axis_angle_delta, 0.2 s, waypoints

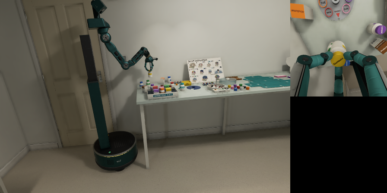R 534 27 1066, 0 0 -100, -87 -50 0, 28, tips 0 -23 152, 18 11 152, -19 11 152. Base. Camera -51 -1853 1396, 24 92 -31, 96 -28 -9

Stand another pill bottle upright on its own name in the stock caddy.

position: 0.2 -5.2 -0.3; rotation: -0.10 0.11 -0.99 1.5; gripper: 1.3; thumb: 0.0 1.3 -0.5; index: -1.7 -1.0 -0.8; middle: 1.5 -0.9 -0.7
